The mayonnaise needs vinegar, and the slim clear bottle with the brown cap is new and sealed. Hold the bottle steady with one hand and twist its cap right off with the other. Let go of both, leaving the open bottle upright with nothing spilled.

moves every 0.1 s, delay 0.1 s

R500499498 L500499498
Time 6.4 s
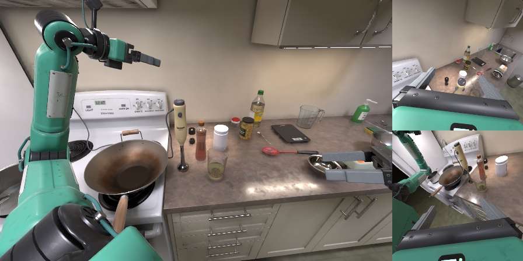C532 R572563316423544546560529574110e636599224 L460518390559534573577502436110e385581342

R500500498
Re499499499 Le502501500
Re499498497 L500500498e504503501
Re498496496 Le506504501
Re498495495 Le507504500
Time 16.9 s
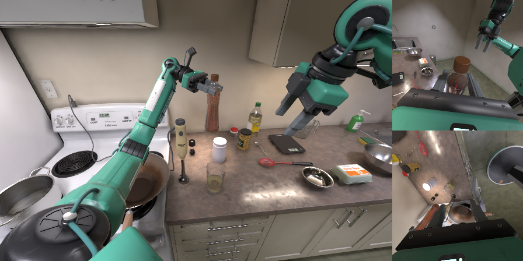C532 R553546337485595526486524404061e615535260 L523544387582526448446500416047e440598363

R489487500492514498500e478466504 L520503448501503499500
R488487500492515498500e475466504 L520507448500502500500
R487486500491515497500e472467504 L520510449500502500500
R486485501491515497500e468469505 L520513450500502500500
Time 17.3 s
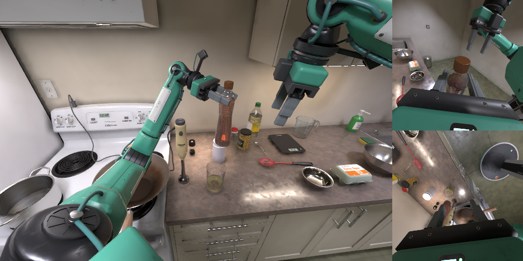C532 R548541338493598516466513407061e604520262 L531546366580526445443500418047e441606360

R485485502492514498500e466471505 L519515451500502500500
R486486502493513498500e466474504 L518516454500502500500
R486486502494512498500e467478504 L517516458500502500500
R488488501495510498500e471484504 L513514466
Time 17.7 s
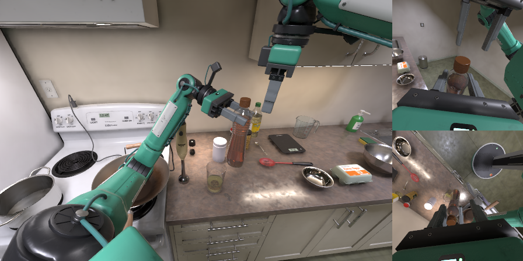C532 R542535340498600505447503415061e590508263 L539553346578526443441500419047e444614356

R491491500496507499500e477490504 L509511476
R495495499498504500500 L505506487
hold
hold
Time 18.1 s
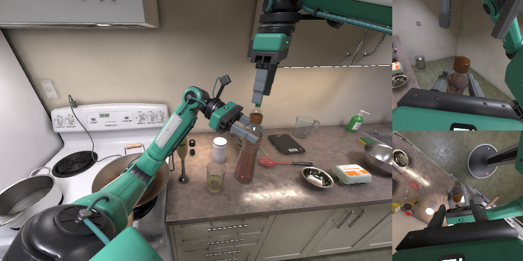C532 R538532341500600500440500420061e584505264 L542558338578526442440500420047e445617354

hold
hold
hold
L499499498
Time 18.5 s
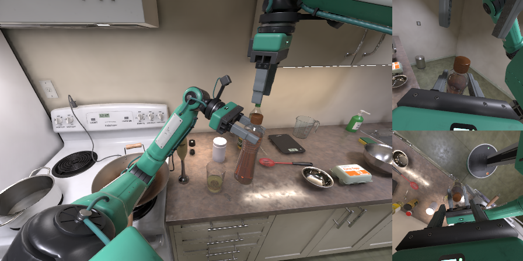C532 R538532341499600500440500420061e584505264 L542558338578526442440500420047e444617354

hold
hold
hold
R500512497e500498498
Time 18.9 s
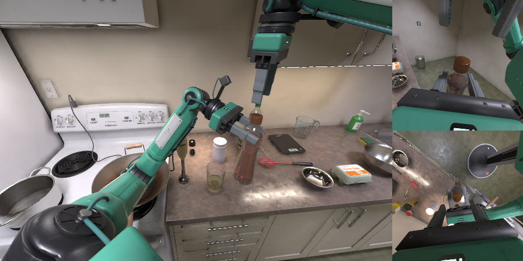C532 R538532341499600500440500420061e584505264 L542558338578526442440500420047e444617354

R499524498e501495495
R500528498e502496496
R500525498500500500481e504501499
R500521497e505506502
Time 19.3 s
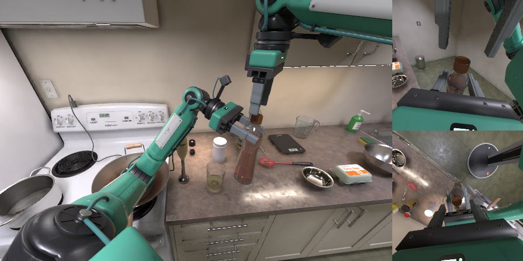C532 R538542341500600500440500420061e586503261 L542558338578526442440500420047e444617354

R500516498
R500508498
hold
L499498498
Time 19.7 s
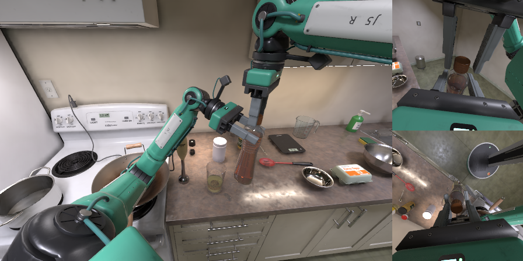C532 R538548341500600500440500420042e587504262 L542558338578526442440500420047e444617354

R500498497501500500460
hold
hold
hold
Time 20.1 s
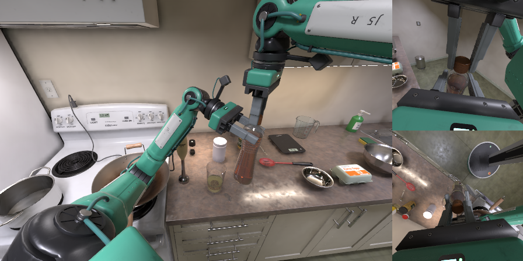C532 R538548341500600501440500420027e587504262 L542558338578526442440501420047e444617354

L501499499499500500500
hold
hold
hold
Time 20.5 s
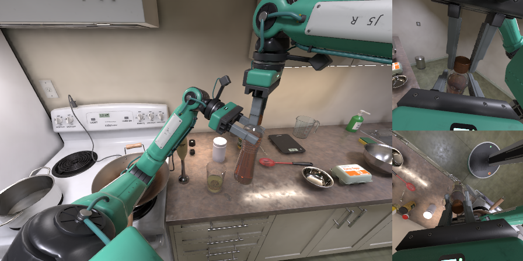C532 R538548341500600501440500420027e587504262 L542558338578525442440501420047e444617354

R499499497500491500500
R499499497500480500500
R499498497500465500500
R499498497499452500500
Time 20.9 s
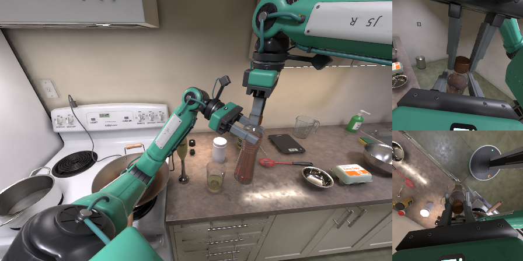C532 R538548341500600501456501410027e588506263 L542558338578525443441501419047e444617354

R499498497499446501500
R499498497500446501500
R499498496500445501500
R499498496500445501500
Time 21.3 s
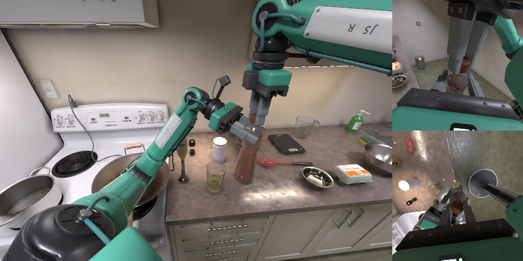C532 R538548341500600501531500405027e590512265 L542558338577525442440500420047e444617354

R499498497499445501500
R499498497499446501500e499507505
R499498497500446501500e498501502
R499498497500446501500
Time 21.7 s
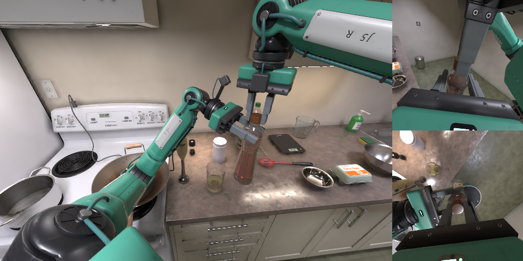C532 R538547341500600500590500457027e591514267 L542558338577525442440500420047e444617354

R499498496499446501500e498501502
R499498497499445501500e498500502 L501499498501500500504
R498498497499445500500
R498498497499446501500e498502502
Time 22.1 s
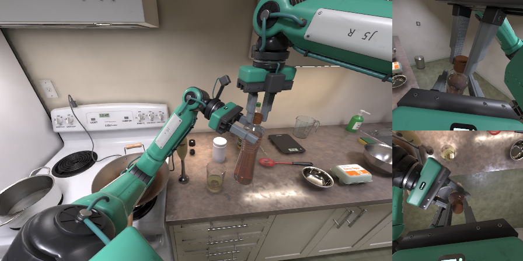C532 R538547341501600501594499534027e591515267 L542558338577525442440500420047e444617354

R499498497499446501500 L501499499
R499498497499446501500e498501501
R499498496499446501500e498501501
R499498496499446501500e499505504 L501499498500500500504
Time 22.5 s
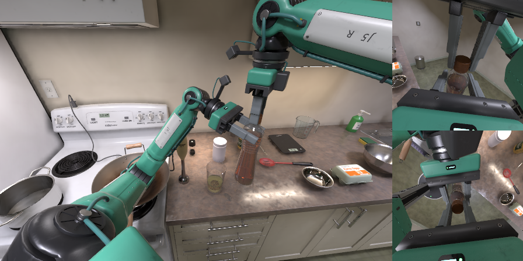C532 R538547341500600501541499591027e591514267 L542558338577525442440500420048e444617354

R499498496499446500500e498501502
R499498497499445500500e497501502 L501499499
R499498497499446500500e497500501
R499498497499446500500e498500501
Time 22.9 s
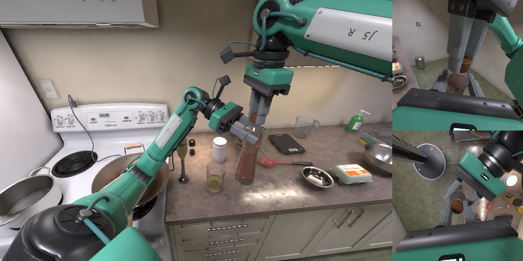C532 R538547341500600501463499593027e591514267 L542558337577525442440501420048e444617354

R499498497500446500500
R499498496500446500500e499501501
R499499497499446500500e497500501
R499498497499445500500
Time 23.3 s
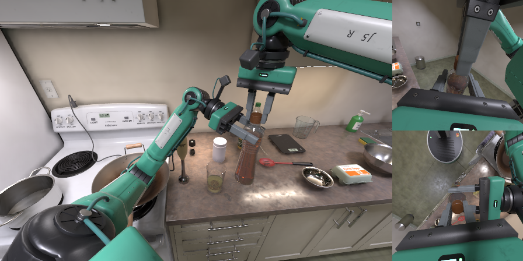C532 R538547341500600501408500539027e591514267 L542558337577526442440501420048e444617354

R499498497499446500500
R499498497500449501500
R499496497500468501500
R500494497500488500500
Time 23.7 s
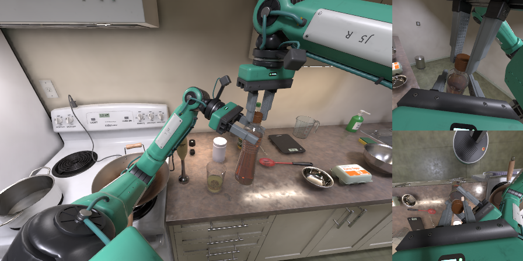C532 R538546341500600500406500466027e592518269 L542558338577526442440500420048e444617354

R499494497
R499496497
hold
hold
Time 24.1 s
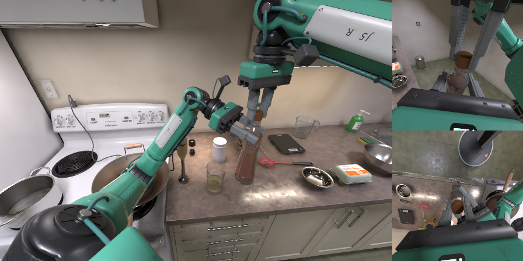C532 R538545341500600500408500462027e591518269 L542558338577525442440500420048e444617354

R500485498
R500474496e489486497
R502479488500501500500
R506494479500502500500 L498497499
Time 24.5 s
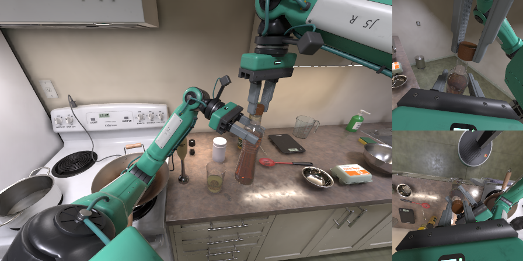C532 R538538340500600500407500462027e590513267 L542558338577526442440500420048e444617354

R511510473500504500500 L496493507
R514523472500507500500 L493489518500499500500
R514532478500508500500 L488486529
R512538485500508500500 L483484538500499499500
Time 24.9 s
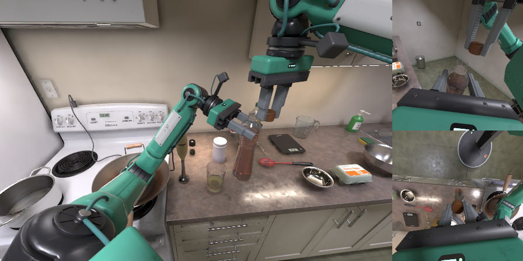C532 R542545330500600501405500469027e602517262 L540555344578526443441500420048e443614357

R511540491499508501500 L480483543500498499500
R512541495499508501500 L479484544
R513541498500507500500e516520498 L480485544500498500500
R514541501501507500500e513519499 L481486544500498500500
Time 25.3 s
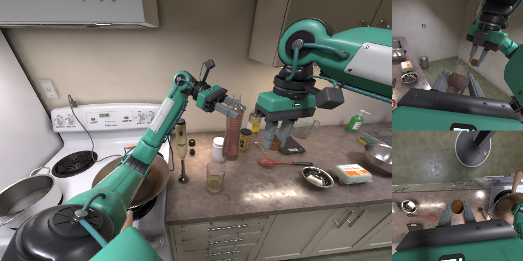C532 R548563327500600500402500481027e611526260 L531549363579525444442500418048e440606360

R514540503500507500500e510520501 L481488544500498500500
R513541505500507500500 L480491546501497500500
R512541508500506500500 L480494546
R512540509500506500500 L480497546500497500500
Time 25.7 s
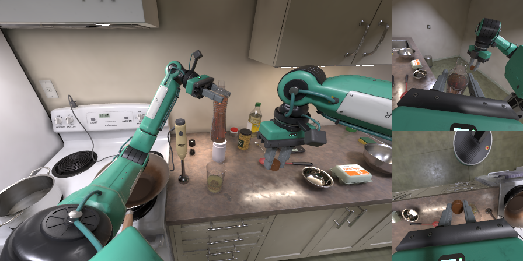C532 R553581330500600500400500491027e615535260 L522545384581525447445501417048e439598363

R512539510501506500500 L481501546500497500500
R512539511501506500500 L482505545500497500500
R512539512500506500500 L483511543500497500500e497481505
R512539513500505500500 L483518542500496500500e496483504
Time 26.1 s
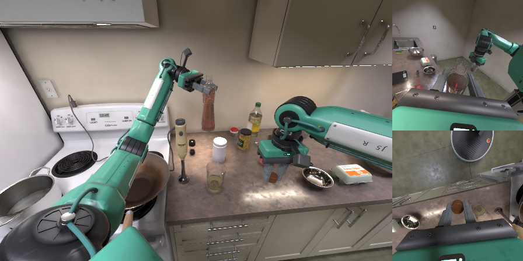C532 R559599335500600500400500500027e616545262 L514547404583525450448500415048e438590365

R511538514501505500500 L484526538500496500500
R511538515501505500500 L487534532500496501500
R511538515501505500500 L491541524500496501500
R511538516501505500500 L494546517500497500500
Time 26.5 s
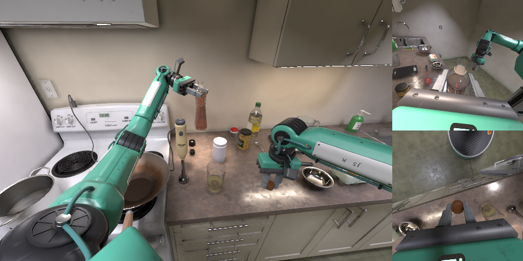C532 R564616342500600500400500508027e615554264 L508560421585525454453500412048e437589365

R511537516500504500500 L497549509500497500500
R511537517500504500500 L499549504500497501500
R510537517501504500500 L501549499500497501500
R510537517501504500500 L502546495500498500500
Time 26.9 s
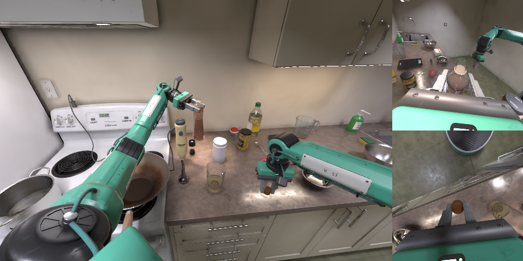C532 R569633350499600499401500514027e611565268 L507582426587525458457500410048e434598362

R510537517501504500500 L503544492500499500500
R510536517501504499500 L503541492500499500500
R508534516501503499500 L504537492500499500500
R507533515501503500500 L504534491500499500500
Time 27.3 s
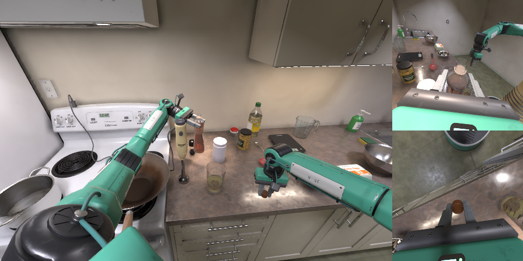C532 R573650358500600500402500520027e604575273 L508602424588525460459501409048e431607357

R507529513501503500500 L503530490500499500500
R506527510 L503528491
R504523507500501500500 L502525492500499501500
R504521506500501500500 L502523493e506511495
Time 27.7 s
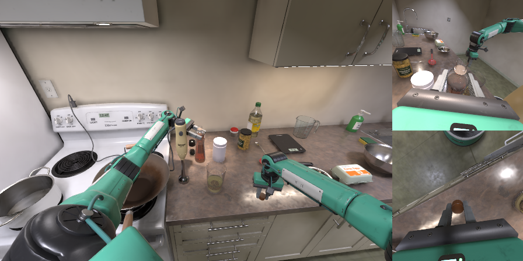C532 R576663364500600500403500523027e596583276 L510616421589525461460501408048e430613353

R503517504501501500500 L502519494
R502514502501501500500 L502517494
R501511500 L501513495
R500508499 L501511496
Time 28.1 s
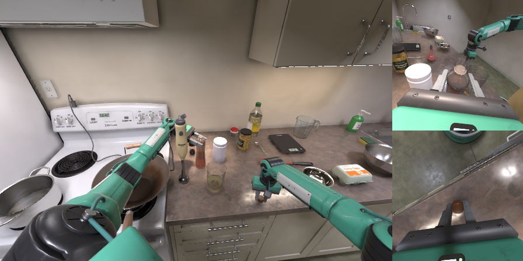C532 R577671366499600500403499525027e591588277 L510625419589526462461500408048e431617351

L500507497
R500500498 L500505497
hold
hold
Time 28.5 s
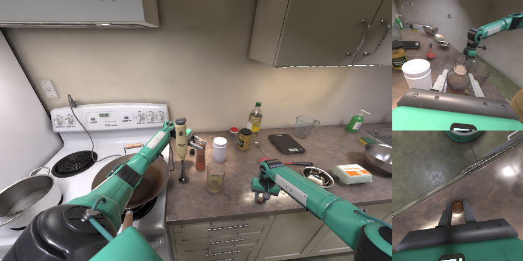C532 R577672367499600500403499525027e590589278 L510628419589526462461500408048e431618351

hold
hold
hold
R500500498 L500501498500500500530
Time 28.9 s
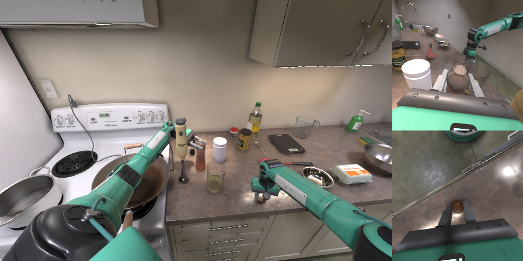C532 R577672367499600500403499525027e589589278 L510628419589525462461500408048e431618351

R500501498500500500523
hold
hold
hold
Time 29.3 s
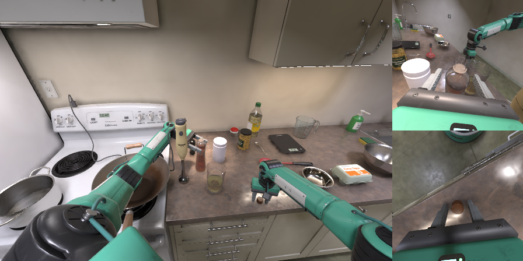C532 R577673367499600500403499525050e589589278 L510629419589525462461500408078e431618351

R500496498 L499497498
R500488498 L490495502
R500477497 L480493507
R500466497 L468490511
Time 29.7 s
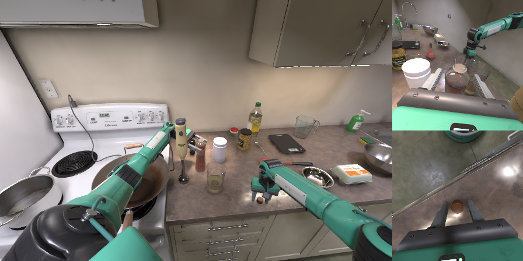C532 R577670367500600500403500525050e591586278 L507628420589525462460500408078e430616352

R500461498 L461487514
R501462498 L460486514
R500465498 L463488513
R500472498 L471490510
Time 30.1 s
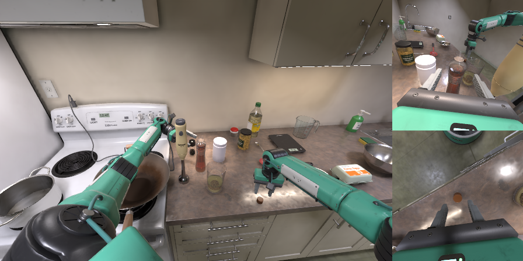C532 R577654367500600500403499525050e597577277 L492624427589525462461500408078e427608356

R501479498 L479492507
R501488498 L489495502
R500495498
hold
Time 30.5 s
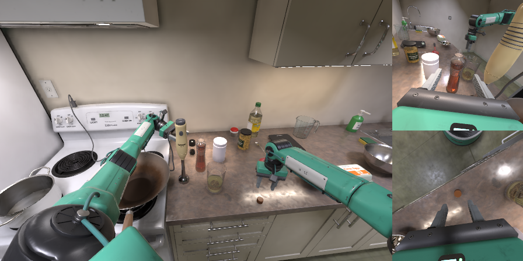C532 R578647367499600500403499525050e598574277 L484621431589525462461500408078e427604358

hold
hold
hold
L501498497
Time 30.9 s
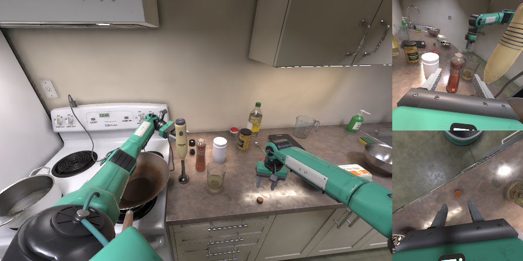C532 R577647367499600500403499525050e598574277 L484621431589525462461500408078e427604358

hold
L501498497
hold
hold
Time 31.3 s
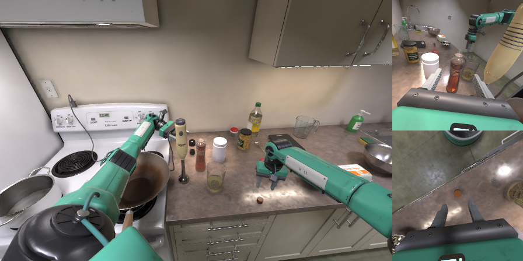C532 R577647367499600500403499525050e598574277 L484621430589525462461500408078e427604358

hold
hold
hold
hold
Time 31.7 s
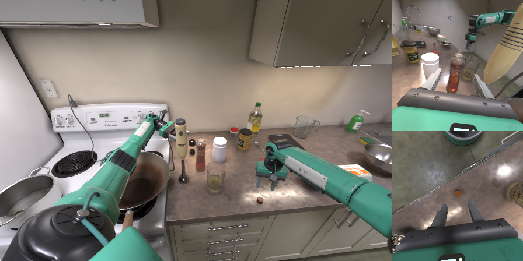C532 R577647367499600500403499525050e598574277 L484621430589525462461500408078e427604358

hold
hold
hold
hold
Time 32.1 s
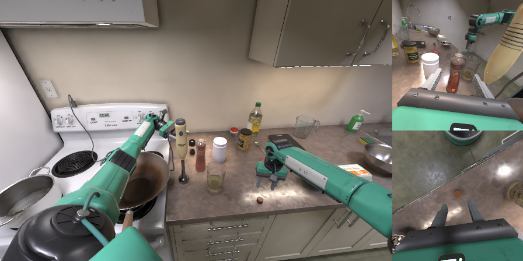C532 R577647367499600500403499525050e598574277 L484621430589525462461500408078e427604358

hold
hold
hold
hold
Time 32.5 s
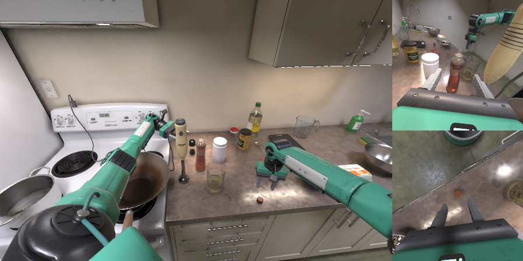C532 R577647367499600500403499525050e598574277 L484621430589525462461500408078e427604358

hold
hold
hold
hold
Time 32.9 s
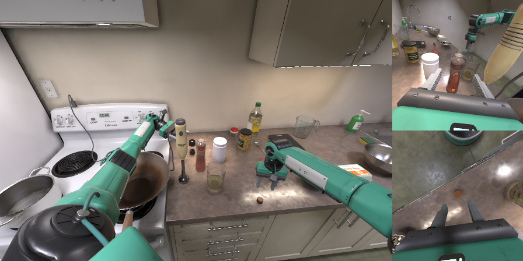C532 R577647367499600500403499525050e598574277 L484621430589525462461500408078e427604358

done
